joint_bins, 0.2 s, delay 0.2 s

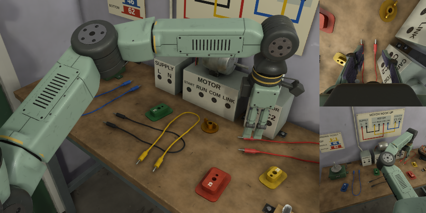R joints -36 110 91 79 76 94 1, 817 -28 73, 6 9 -99, 69 72 11, 50. Torso joints 545. Base. Camera 332 -355 549, 42 67 -61, 83 -55 -3

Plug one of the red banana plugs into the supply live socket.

130 122 132 128 133 122 136 76 128 128 128 128
